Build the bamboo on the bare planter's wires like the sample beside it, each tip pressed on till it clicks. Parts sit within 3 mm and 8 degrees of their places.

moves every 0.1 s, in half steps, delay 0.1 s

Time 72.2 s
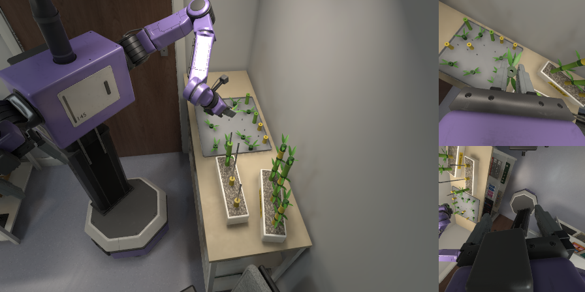C551 R418628328527596513430528434094e333621323 L527687443563570532544501410022e494622505

L504480397497538500500
L502492413497532500500
L502502438500524500500
L502506461498516499500
L502506481
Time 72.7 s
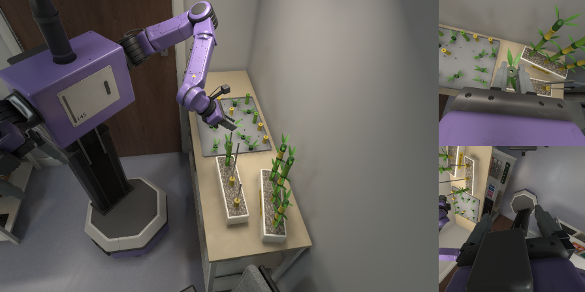C551 R418628328527596513430528434094e333621323 L527683422569571514519501402022e496620494

hold
hold
L500500500
hold
hold
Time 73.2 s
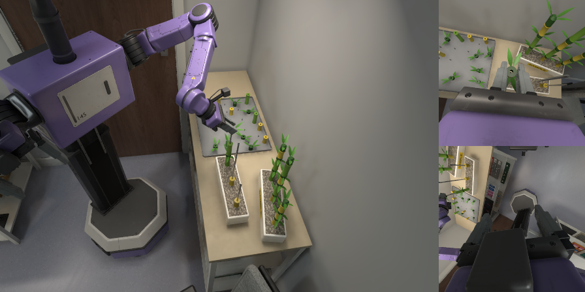C551 R418628328527596513430528434094e333621323 L527684419570571511516500401022e496621493

L502506501
L502514501
L502522501
L500530500e508516493
L500546500e510524490
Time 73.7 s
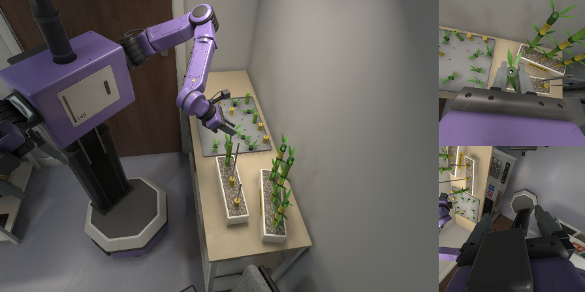C551 R418628328527596513430528434094e333621323 L527686419570571511516500401022e496622493

L500562500e513530487
L500568500e511526483
L500562500e509524485
L499546502e507520488
L499532502502500501519
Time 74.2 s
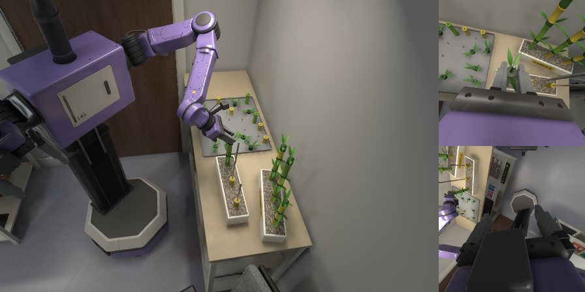C551 R418628328527596513430528434094e333621323 L527699419570571511516500401022e499627490

L500518500
L500508500
hold
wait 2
L487498497
L474498498
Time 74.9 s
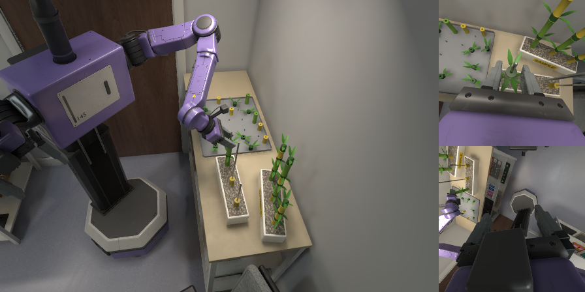C551 R418628328527596513430528434094e333621323 L527702419570571512516501401041e499629489

L459496501
L454496510
L460496522e497494513
L475500536
L486500545
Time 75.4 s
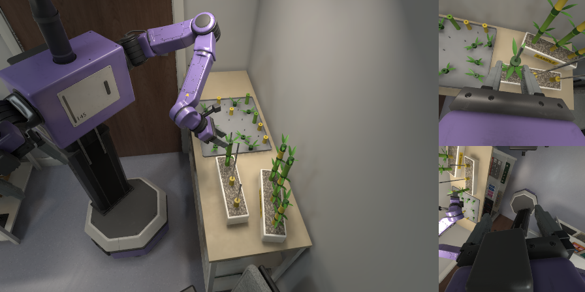C551 R418628327527595513430528434094e333621323 L520702420570571512516501401041e499626488

L492500547
L494500544
L495500536
L496500522
L497500510
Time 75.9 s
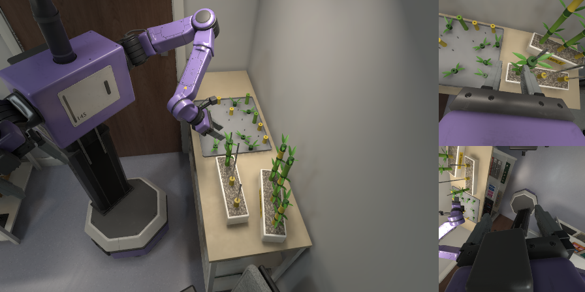C551 R418628328527596513430528434094e333621323 L518702430570571511516500401041e498627497

hold
hold
L490498497
L478494496
L465494496498498499500
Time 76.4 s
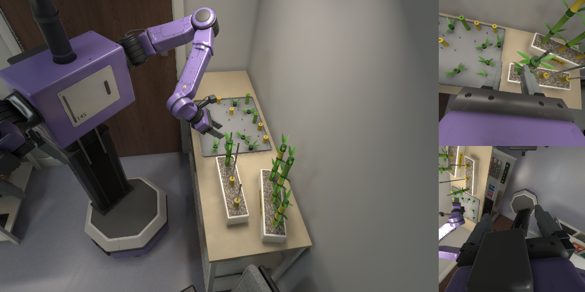C551 R418628328527596513430528434094e333621323 L516702431570571512516500401041e498627498

L462498501500496500500
L467510520500490500500e500496490
L480524542500486500500e501508508
L508540565500486500500e501528544
L534548577e497544576
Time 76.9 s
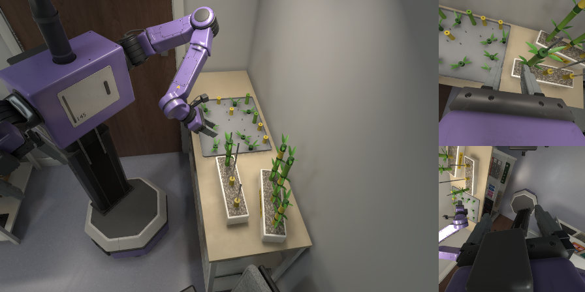C551 R418628327527595513430528434094e333621323 L510703434569571515522500402041e497625496

L560552582500500500500
L576552582500508500500
L587552580500512500500
L592552577500514500500
L596550575500514500500
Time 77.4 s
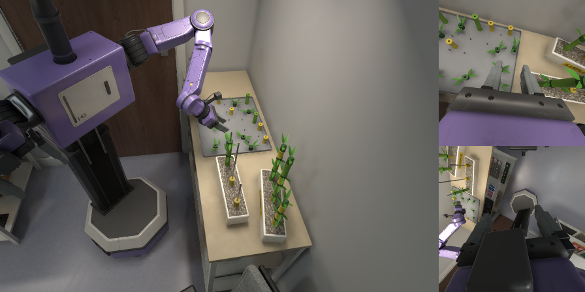C551 R418628328527595513430528434094e333621323 L524714452569571514520500402041e494637516

L599548572501512498500
L602546571501510498500
L602546571
L602548574
L600548573
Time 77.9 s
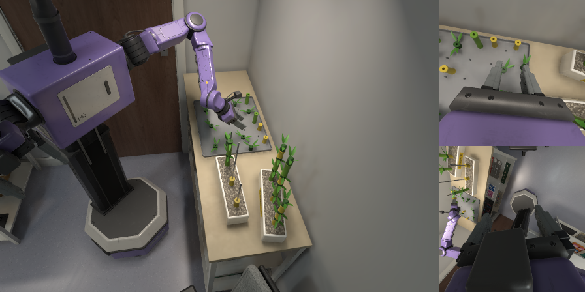C551 R418628328527595513430528434094e333621323 L546725467570571510513500401041e485647532

L600550573498498499500
L597550570498496499500e517500485
L587548565
L571546555500496500500
L551536539
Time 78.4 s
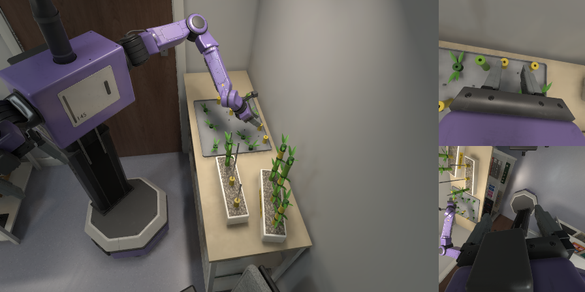C551 R418628328527596513430528434094e333621323 L566736482570571511515500401041e486648531

L533528526
L516516512
hold
hold
hold
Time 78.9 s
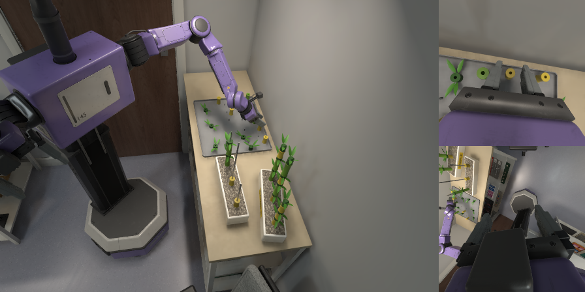C551 R418628328527596513430528434094e333621323 L572741487570571511516500401041e489648527

L500508500
L500518500
L500528500
L503534500
L501534498
L500530500
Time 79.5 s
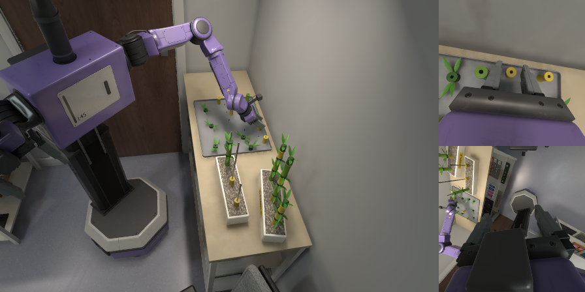C551 R418628328527596513430528434094e333621323 L572745487570571511516500401041e491648524

hold
hold
hold
L500500500500498500476
hold
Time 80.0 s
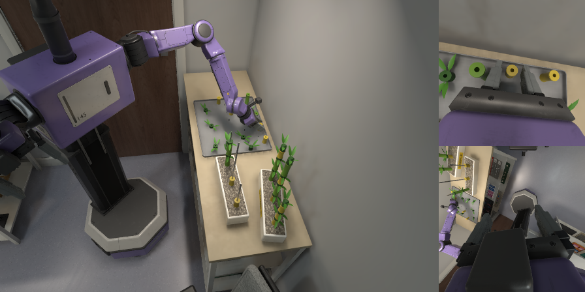C551 R418628328527596513430528434094e333621323 L572749487570571511516500401041e493649521

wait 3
L499500502500500500495
hold
hold
L500500500
hold
L500498500500500500504
L500488500
L498476499
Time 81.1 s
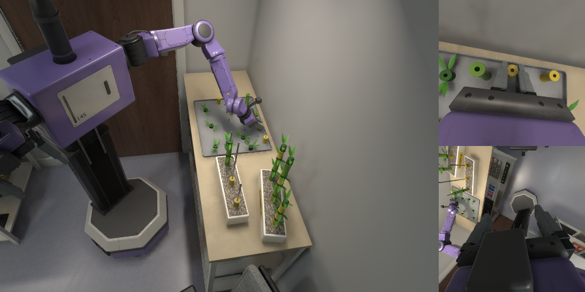C551 R418628328527596513430528434094e333621323 L572749487570571512517500401021e493649521

L495464494500502500500
L489454484
L478438470500504500500
L465424450500506500500
L453412436500508500500
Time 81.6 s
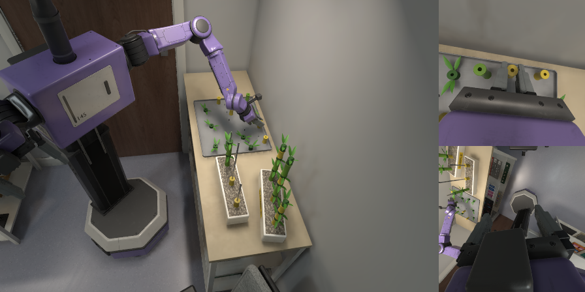C551 R418628328527596513430528434094e333621323 L570741484570571511516500401021e490647526

L448408427500508500500
L446406423500510500500
L444406421500510500500
L446406420500512500500e493498509
L447408418500514500500
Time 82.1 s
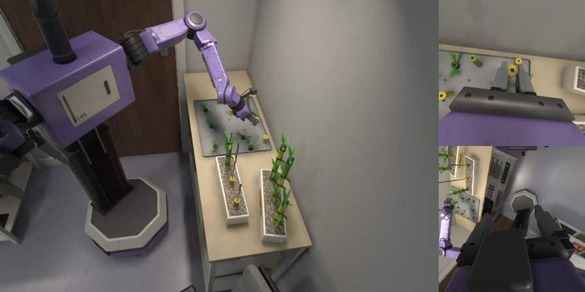C551 R418628328527596513430528434094e333621323 L559722469570571506509500400021e484646533

L447410416500518500500
L447410416501522498500
L448412414500522500500
L448414414500520500500
L447416411500514500500
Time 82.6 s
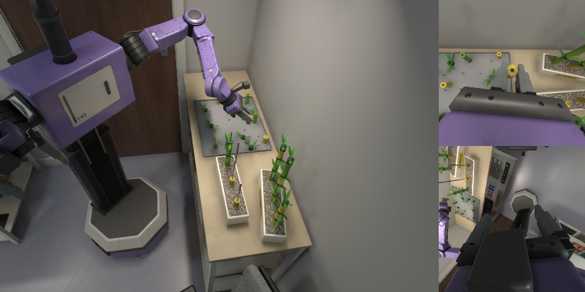C551 R418628328527596513430528434094e333621323 L547702452571571497496500400021e485643531

L446416410500508500500
L443420407e527420422
L441428406500500500500e523418414
L443446410500498500500e520426409
L451464419
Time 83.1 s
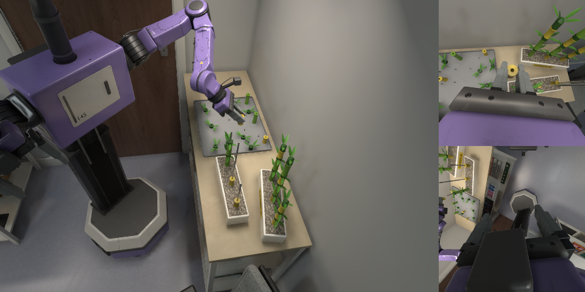C551 R418628328527596513430528434094e333621323 L535684432571570493489500401021e490627518

L462484438
L473498456
L486504476
hold
hold
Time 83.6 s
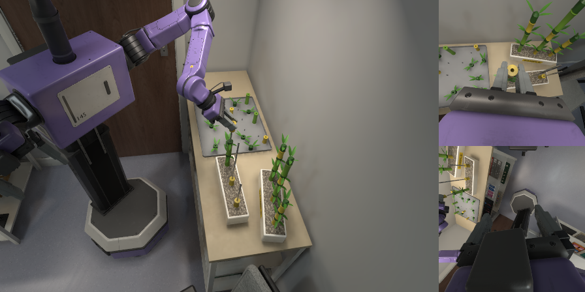C551 R418628327527596513430528434094e333621323 L527680419571570493490500400021e492618503

hold
hold
L502506501
L502516501
L502528501
L500540500
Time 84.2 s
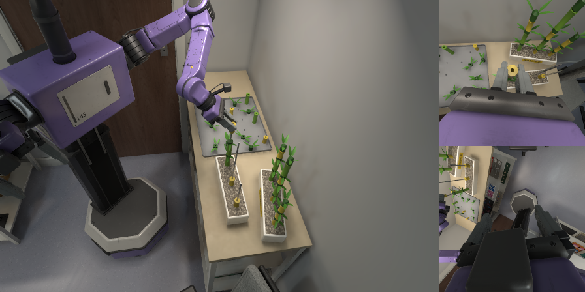C551 R418628328527596513430528434094e333621323 L527681419571570493490500400021e493618503

L500554500e513522490
L500562500
L500556500
L500540500499500502515
L500522500
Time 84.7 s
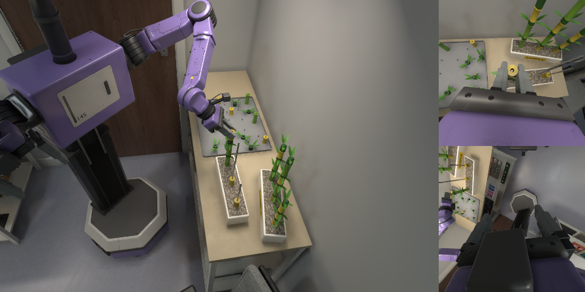C551 R418628328527596513430528434094e333621323 L527692419571570493490500400021e495622500

hold
hold
hold
hold
L489496501
L478494503
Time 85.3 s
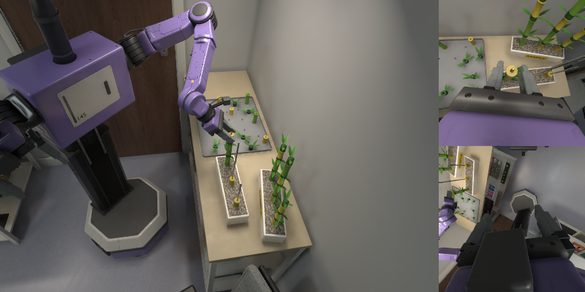C551 R418628328527596513430528434094e333621323 L527695419570571493490500400036e496623499

L454488504
L431484504500500500504
L406484498e491468473
L392490492e490462454
L393494488e488460440
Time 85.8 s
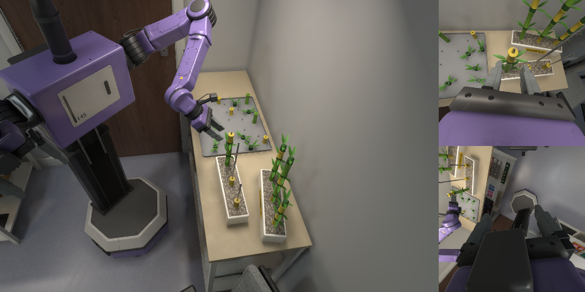C551 R418628328527596513430528434094e333621323 L514692419570571492490499400040e494619498

L404498486e486462433
L427500489e486470446
L452502493e489480459
L475500496e493490479
hold
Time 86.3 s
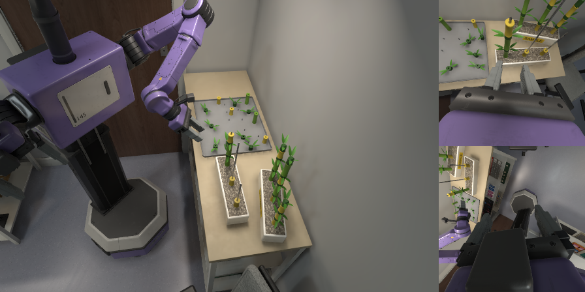C551 R418628327527596513430528434094e333621323 L497692417570571493490500400040e491611486

L497500500
hold
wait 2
L499504504499496502500
L499516512495488509500
L495532526489474517500e498498509
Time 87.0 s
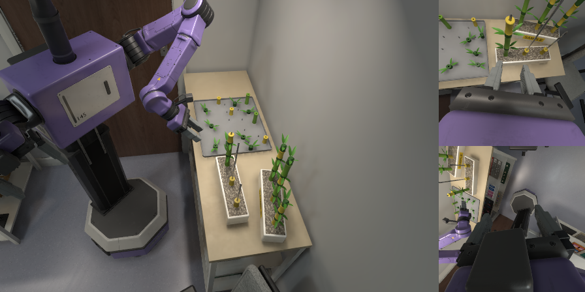C551 R418628328527596513430528434094e333621323 L496692417570571493491499400040e491611485

L491548541481456528500e496494515
L483562555473436538500e492490519
L473572565467414545500e493492525
L462578569461392551500e491492531
L450578568457370555500e490492535
